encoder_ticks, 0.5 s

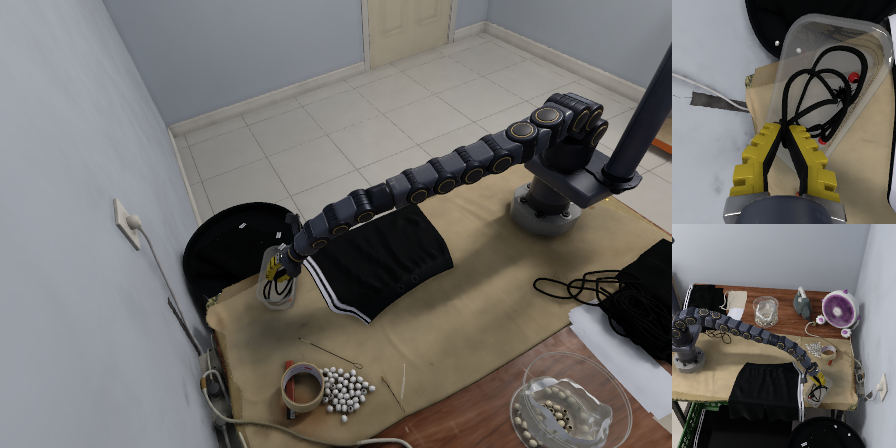R joints -8 34 9 -1 -9 14 104, 713 -118 82, 60 -27 -76, -73 22 -65, 0. Camera 740 438 802, -22 -64 -74, -89 43 -11
1960,2434,2151,2039,1940,2210,3236,0

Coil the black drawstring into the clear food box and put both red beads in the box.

2003,2445,2123,2024,1931,2220,3249,0
